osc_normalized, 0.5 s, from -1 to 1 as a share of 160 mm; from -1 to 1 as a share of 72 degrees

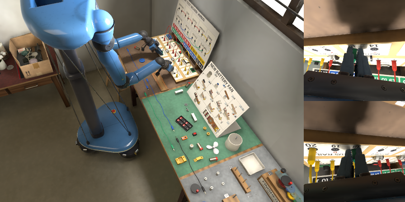R 581 -42 47, 59 28 -76, -44 90 0, 10. L 580 165 45, 59 -28 -76, 43 90 1, 10. Base. Camera -54 -1194 1339, 23 56 -80, 93 -37 0

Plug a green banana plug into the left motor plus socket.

[0.016, 0.004, 0.061, 0.008, -0.018, -0.001, 0.55, 0.016, -0.005, 0.064, -0.014, -0.014, 0.001, 0.55, 0.000, 0.000, 0.000]
